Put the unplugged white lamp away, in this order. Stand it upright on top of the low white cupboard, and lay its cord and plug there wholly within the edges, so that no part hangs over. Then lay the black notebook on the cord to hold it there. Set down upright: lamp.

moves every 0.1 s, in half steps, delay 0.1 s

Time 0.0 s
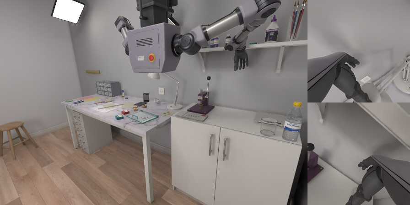C516 R651524530500600500563500577096t515488623i526605624m505606625r484606622l460602603e620449433 L512512656500600500437500423096t515512623i526395624m505394625r484394622l460398603e434425597

hold
B499503500
B496510499
B491521497
B487532495
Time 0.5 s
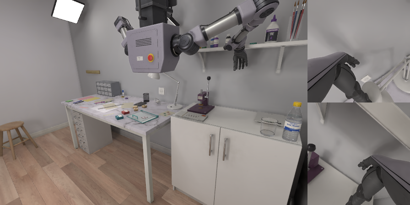C516 R647524530500600500564500577096t515488623i526605624m505606625r484606622l460602603e615449434 L509512657500600500436500423096t515512623i526395624m505394625r484394622l460398603e431425599

B484541494
B481548494
B478555493
B476560492
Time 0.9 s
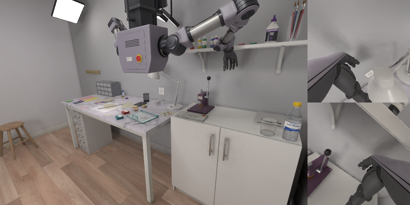C516 R627524534500600500565500576096t515488623i526605624m505606625r484606622l460602603e594449439 L491512663500600500435500424096t515512623i526395624m505394625r484394622l460398603e412425607

B475562492
B475561492
B475561491
B477558492
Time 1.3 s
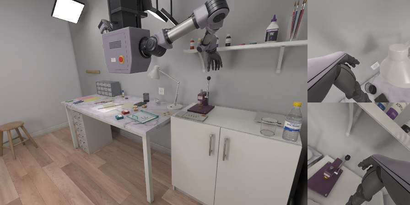C516 R600524540500600500567500574096t515488623i526605624m505606625r484606622l460602603e565449445 L468512672500600500433500426096t515512623i526395624m505394625r484394622l460398603e387425618

B479553493
B481547494
B485538495
B488530496
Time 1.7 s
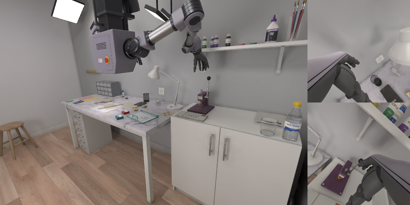C516 R580524544500600500568500573096t515488623i526605624m505606625r484606622l460602603e543449450 L450512679500600500432500427096t515512623i526395624m505394625r484394622l460398603e368425627

B492519497
B496508499
hold
hold
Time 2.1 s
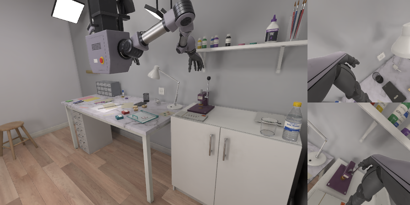C516 R575524546500600500569500573096t515488623i526605624m505606625r484606622l460602603e537449452 L445512681500600500431500427096t515512623i526395624m505394625r484394622l460398603e364425629

hold
hold
R500500498506500502500t500501500i500499500m500499500r500499500l500499500 L488508502500506496500t500499500i500501500m500501500r500501500l500501500
R500500496514500501500t500504501i500496501m500495500r500496500l501497502 L476516505500514492500t500496501i500504501m500504500r500505500l501503502
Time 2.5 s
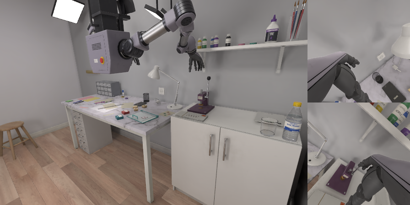C516 R575524545500600502569499573096t515488623i526605625m505606625r484606622l460602603e537451450 L445513681501600500430501428096t515512623i526395625m505394625r484394622l460398603e361427629

R498502498522500503500t500507501i499493501m500492500r501492500l501495503 L464532501502522490500i500505501m500505500
R498504502526500503500t500508501i499493501m500490500r501490500l502493504 L460544500504528488500t500494501i499507501m500505500r500505500
R498506510528500503500t500507500i499495500m500495500r500495500l501493503 L464558493506530488500t500494501m500505500r500505500
R497508516528500503500t500505500i500496500m500495500r500495500l501497501 L472564489508530490500t500496500i500502500m500501500r500505500l501502501
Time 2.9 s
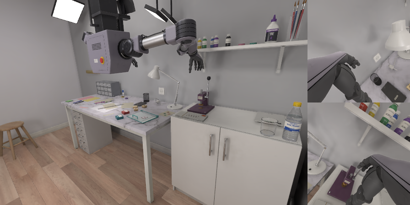C516 R575525547497598520569487571085t515497624i525597626m505596625r485596622l462594607e537479439 L437522681510599501418509443089t515505624i525403626m505400625r484400622l461401605e340453634

R499508522524500503500t500504500i500496500m500496500r500496500l500498501e484694513 L485566485512530490500t500491501i500503500m500503500l501504502
R495510530522498501500t500505501i500499500m500499500 L491566482512528492500t499500500i500500499r500501500l500499500
R497508532520498501500t500502500m500499500r500499500 L499562484512524494500t500495501i500502500l500501500e481692479
R497508534516500501500t500501500 L507556482512522496500t500503499i500499500m500501500l500502501e499664478
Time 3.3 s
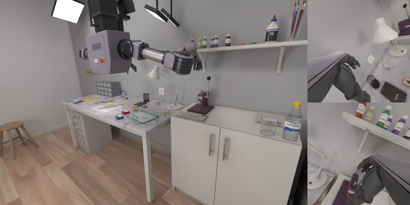C516 R574526553495593537568476569077t515502625i525594626m505594625r485593622l462592608e534513444 L435536678517598507409519462083t515501625i525404625m505403625r485403622l461403606e330492632

R497508536514500503500t500508500i500496500m500497500 L513550481514520497500m500501500
R494510548516498503500t500499500i500501500m500499500 L515554483516522497500
R494510560516496505500i500499500 L527566479518526495500
R491512574514496507500 L537570479520526497500
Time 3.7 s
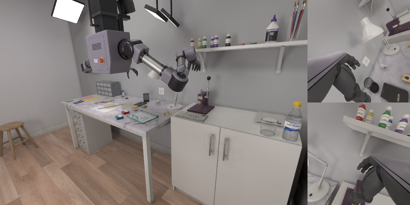C516 R573528564492588547568470567075t515503625i525594626m505592625r485593622l462592608e529537462 L439548674522596515405525481084t515503624i525404626m505403625r485403622l462405607e335521625

R487512585512494508500 L545568482522526499500
R481512589510492508500 L549568484522526499500
R477510591508492508500 L555568484522526499500
R474508593504490508500 L563570484522526501500
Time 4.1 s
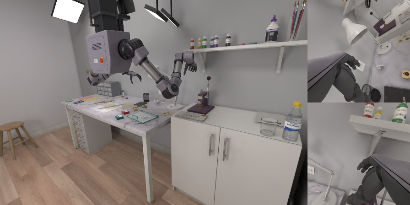C516 R569531583484583553567469568076t515501625i525593626m505592625r485593622l462592608e520552494 L450563671527593526404526504084t515503624i525404626m505404625r485403622l462405607e354549613

R473506589502488508500 L569570485522526503500
R471506589500486508500 L575570485520528505500
R467506585498486508500 L576566487518526505500
R461504586498486506500 L576566487518526505500
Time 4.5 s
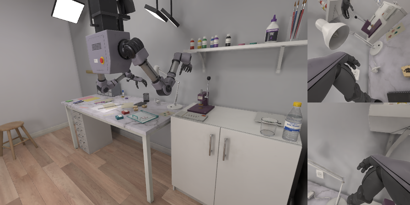C516 R562532602473582551561473575076t515501625i525593626m505592625r485593622l462592608e512552519 L466578669530589534406521526084t515503624i525404626m505404625r485403622l462405607e380562602

R459504586498486506500 L577568485518526505500
R457502584496484504500 L577568483518528505500
R453502582494482504500 L577568483518528505500
R451502580494482502500 L573568485520526507500
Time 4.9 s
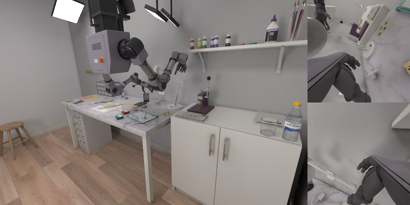C516 R552532620464582545552478582076t515501625i525593626m505592625r485593622l462592608e505546538 L483593666534586539413512547084t515503624i525404626m505404625r485403622l462405607e401564596

R449504578492484502500 L569570485520526507500
R454502564492486502500 L558560486518522507500
R466500545496488500500 L540542490514516505500
R481502525 L522526491506510504500
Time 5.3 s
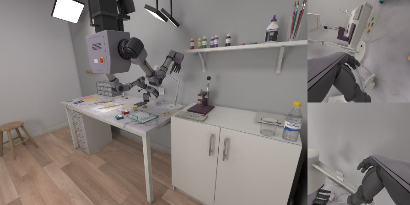C516 R542533634459583536543482589076t515501625i525593626m505592625r485593622l462592608e499539550 L496605663536582544422501562084t515503624i525404626m505404625r485403622l462405607e414561594

R492502510500498500500
hold
hold
R502500498
hold
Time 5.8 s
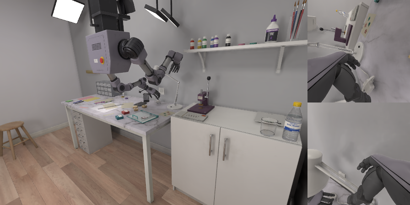C516 R541533635458583536542482589076t515501625i525593626m505592625r485593622l462592608e499539551 L497606663536582544423500563084t515503624i525404626m505404625r485403622l462405607e415560594

hold
R502500498
R504500498
hold
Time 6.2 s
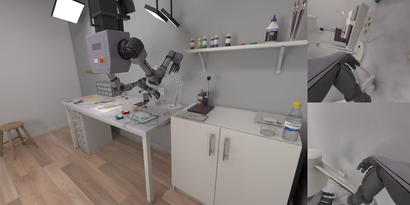C516 R541533635458583536542482589076t515501625i525593626m505592625r485593622l462592608e499539550 L497606663536582544423500563084t515503624i525404626m505404625r485403622l462405607e415560594

hold
hold
R496504502t500502500i500498500m500497500r500497500l501498501 L504506504t500496500i500502500m500503500r500503500l500502501
R494510504t500504500i500496500m500495500r500495500l501496501 L506512510t500493500i500504500m500505500r500505500l501504502
R490518508m500495500l501496501 L511518518m500505500r500505500
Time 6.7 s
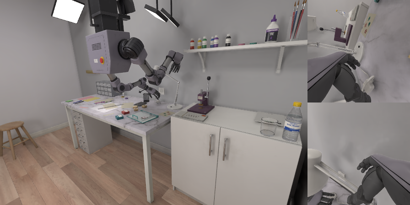C516 R541534635458583536542482589074t515502625i525592626m505591625r485591622l463591608e499539550 L497607663536582544423500563081t515501624i525405626m505405625r485405622l462406607e416560596

R484526511t500504500i500496500m500495500r500495500l501496501 L517526521t500494500i500504500m500505500r500505500l501504501
R481534515498500500500t500504500i500496500m500495500r500495500l501495500 L521534527t500494500i500504500m500505500r500505500l501503501
R479538515t500504500i500496500m500495500r500495500l501495500 L523538531t500494500i500504500m500505500r500505500l501506501
R481534515t500504500i500496500m500495500r500495500l501496500 L523536529t500495500i500504500m500505500r500505500l501507501
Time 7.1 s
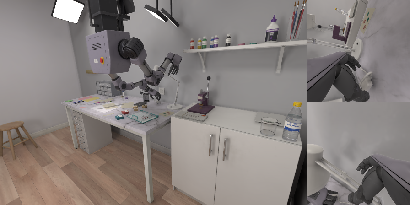C516 R538540637458584535542483589063t515507625i524586626m505584625r486585622l464584610e494541551 L501614668536582544423500563067t515493624i524410626m505412625r485411622l463411609e421555603

R482528513t500504500i500496500m500495500r500495500l501495500 L519530523500498500500t500495500i500504500m500505500r500505500l501505500
R488522508t500504500i500496500m500495500r500495500l501495500 L515524515t500495500i500504500m500505500r500505500l501504500
R492516506t500504500i500495500m500495500r500495500l501496500 L508514512t500496500i500504500m500505500r500505500l501503500
Rt499504500i500495500m500495500r500495500l501496500 L504506506t500496500i500504500m500505500r500505500l501504500
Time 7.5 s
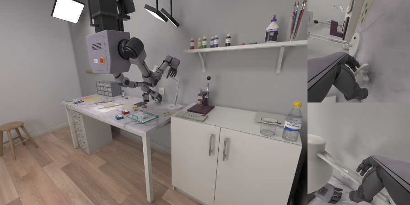C516 R534546640458584535542483589053t516512625i524581626m505578625r486579622l465578609e490542551 L505620673536582544422500563056t515487624i524415626m505418625r486418622l465419610e426549609

R498502500t499504500i500495500m500495500r500495500l501495500 Lt500496500i500504500m500505500r500505500l501504500
Rt500504500i500495500m500495500r500495500 Lt500496500i500505500m500505500r500505500l501503500
Rt500505500i499495500m500495500r500495500l501496500 Lt500497500i500505500m500505500r500505500l501504500
Rt500505500i499494500m500495500r500495500l501495500 Lt500497500i500505500m500505500r500505500l501504500
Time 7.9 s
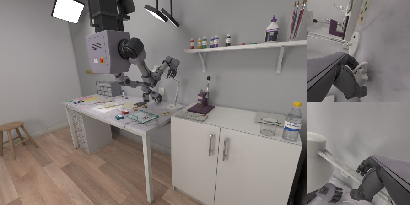C516 R534546640458584535542483589042t515516625i523575626m505572625r487573622l466573609e490542551 L505620673536582544422500563045t515482624i523420626m505424625r487424622l466423610e427548609

Rt500505500i499494500m500495500r500495500l501495500 Lt500497500i500505500m500505500r500505500
R500498502t500505500i499494500m500495500r500495500l501495500 Lt500497500i499505500m500505500r500505500l501504500
R498498502t500505500i499494500m500495500r500495500l501495500 L502500500t500497500i499506500m500505500r500505500l501504500
Rt500505500i499494500m500495500r500495500l501495500 Lt500496500i499506500m500505500r500505500l501504500
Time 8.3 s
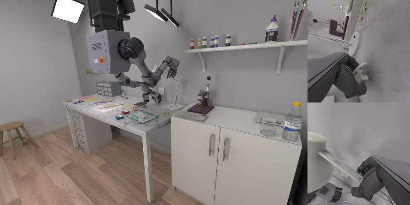C516 R534546640458584535542483589030t515522625i522568626m505566625r488566622l468567609e490542551 L505620673536582544422500563036t515479624i523427626m505430625r487430622l467428610e427548609

Rt500506500i499494500m500495500r500495500l501495500 Lt500501500i499506500m500500499r500505500l501505500
Rt500506500i499494500m500495500r500495500l501495500 Li499506500m500499500r500505500l501505500
Rt500506500i499494500m500495500r500495500l500500499 Lt500494499i500503499m500503499l501505500
Rt500505500i499493500m500495500r500495500 Lt501486497i500504498m500505499
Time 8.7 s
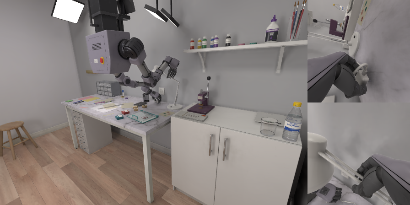C516 R534546640458584535542483589016t515529625i522560626m505560625r488560622l469563610e490542551 L505620673536582544422500563035t515481624i522432626m505430625r488436622l468434610e427548610

Rt500506500i499493500m500495500r500495500 Lt501480496i500506498m500506499
Rt500506500i500498499m500495500r500495500l500501500 Lt501483497
Rt500506500m500495500r501494500 Lt501485497i499509498m500506498
Rt501509497i499489497m500498499r500496499
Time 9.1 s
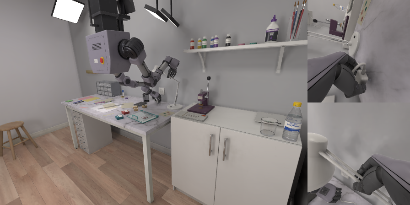C516 R534546641458584535542483589007t515534625i521559627m505553626r489555622l468564609e490542551 L505620673536582544422500563031t515477624i522430626m505431626r488437622l468436610e427548610

Rt502521491i498481494m500496497r500495498
Rt504532483i498474489m500493495r501492496l500499500
Rt505535481i498472487
Rt505533483
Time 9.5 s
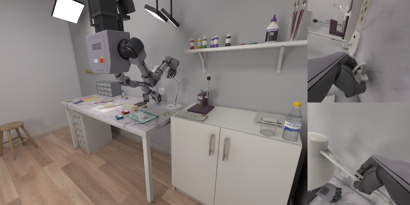C516 R533546641458584535542483589000t515539623i521556626m505549623r489553621l468565609e490542551 L505620673536582544422500563031t515477624i522431626m505431626r488437622l468436610e427548610

Rt504531484l500499500
Ri498476489
hold
hold
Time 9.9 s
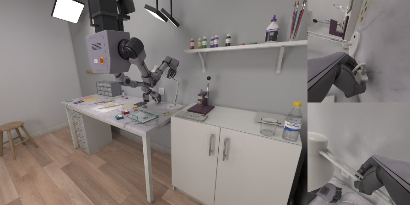C516 R533546640458584536542483589000t515539623i521555626m505548622r489552621l468564609e489542551 L505620673536582544422500563031t515477624i522431626m505431626r488437622l468436610e427548610

L502500500
hold
hold
hold
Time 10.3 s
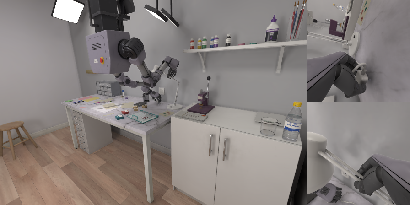C516 R533546640458583536542483589000t514539622i521555626m505548622r489553621l468565609e490542551 L505620673536582544422500563031t515477624i522431625m505431626r488437622l468436610e427548609

hold
hold
hold
hold
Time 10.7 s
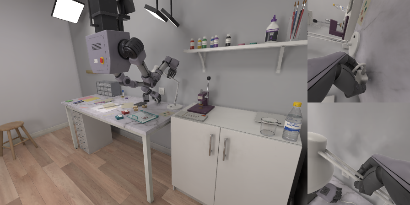C516 R533546640458583536542483589000t514539622i521555626m505548622r489553621l468565609e490542551 L505620673536582544422500563031t515477624i522431625m505431626r488437622l468436610e427548609

Rt507531484m500498499l500498500
hold
hold
hold
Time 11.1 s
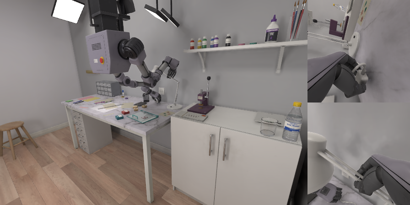C516 R533546640458583536542483589000t515539622i521555626m505548622r489553621l468565609e490542551 L505620673536582544422500563031t515477624i522431625m505431626r488437622l468436610e427548609

R506492500l500497499 L502494500
R506486498 L502490500t503485497m500507498
R508476498 L502482500
R508464498500500498500 L502472500
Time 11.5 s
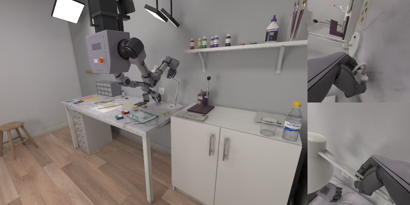C516 R533546640458584535542484589000t514538622i521555626m505549622r489553622l468564609e490542551 L505618673536582544422500563031t516477624i522431625m505431626r488437622l468436610e426549608

R508448500t505533483m500496498r500495498l500499500 L502464498
R508436500 L504454498
R510424492 L506448496
R509422486 L504446490
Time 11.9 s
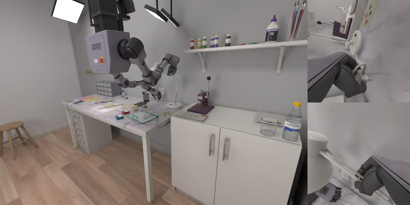C516 R534536639458583535542483589000t513539622i521555626m505548622r489553622l468565609e492539553 L505609672536582544422500563031t516477624i522431625m505431626r488437622l468436610e424552605

R509426486 L506446488
R507440486 L505450486t500485497
R507450484 L505458486
R505456484 L504466488500502500500
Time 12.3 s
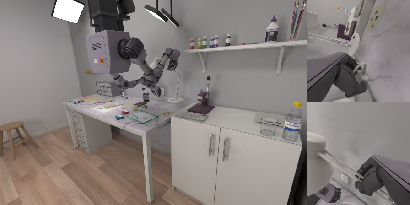C516 R535524635458583536542482589000t513539622i521555626m505549623r489554622l468566609e496536555 L505599668536582544422500563031t515477624i522431625m505431626r488437622l468436610e424555601

R506464488 L506474492
R506472494 L504482496
L504490498
hold
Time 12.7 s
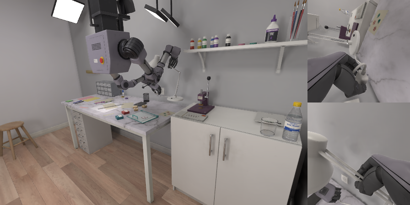C516 R536521633458583536542483589000t513539622i521555626m505549623r489554622l468565609e497535555 L506595666536582544423500563031t515477624i522431625m505431626r488437622l468436610e424555599

hold
hold
R502490500498500498500
hold
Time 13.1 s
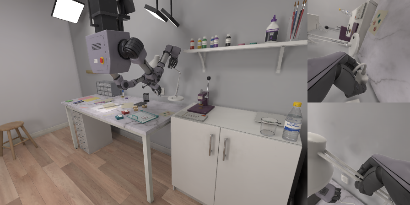C516 R536521633458584536542483589000t513539622i521555626m505549623r489554622l468566609e497535555 L506595666536582544423500563031t515477624i522431625m505431626r488437622l468436610e424555599

R504488500 L504498504
L504498506
hold
hold
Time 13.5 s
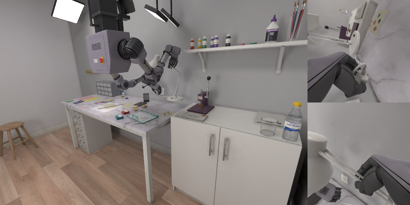C516 R536521633458584535542483589000t513539622i521555626m505549623r489554622l468565609e497535555 L506595667536582544423500563031t515477624i522431625m505431626r488437622l468436610e424555600

hold
hold
hold
hold
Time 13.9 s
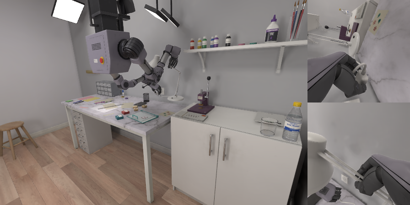C516 R536521633458584535542483589000t513539622i521555626m505549623r489554622l468566609e497535555 L506595667536582544423500563031t515477624i522431625m505431626r488437622l468436610e424555600

hold
hold
hold
B500499500
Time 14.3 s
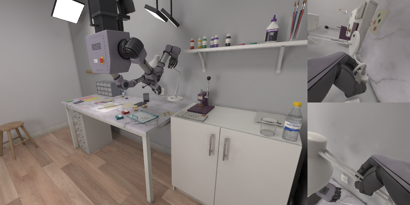C516 R536521633458584535542483589000t513539622i521555626m505549623r489554622l468566609e497535555 L506595667536582544423500563031t515477624i522431625m505431626r488437622l468436610e424555600

B497495499
B490487496
B483477493
B475467491
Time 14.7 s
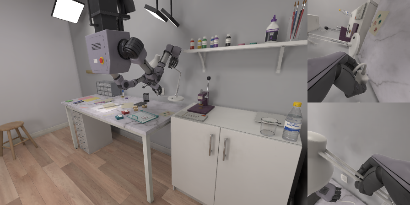C516 R538520626459584536542483589000t513539622i521555626m505549623r489554622l468566609e499535548 L509595660536582544423500564031t515478624i522431625m505431626r488437622l468436610e426555594

B469459489
B465454487
B462450486
B461449486
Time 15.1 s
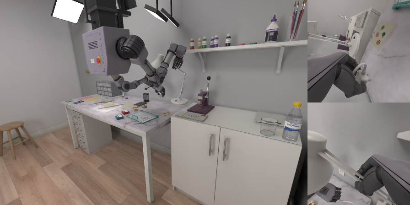C516 R545521598460584537546483587000t512539622i521555625m505549623r489554622l468566609e503535521 L518595633538582542426500567031t515477624i522431625m505431626r488437622l468436610e433555569

L502498500 B461449486
B463452486
B466456487
B471462490
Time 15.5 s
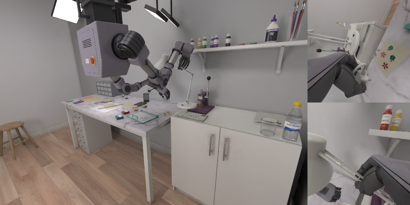C516 R553521566462584539549483585000t512539622i521555625m505549623r489554622l468566609e507535492 L526595602540582540429500570031t515477624i522431625m505431626r488437622l468436610e439555543

B477469492
B484479494
B492489496
B500494497
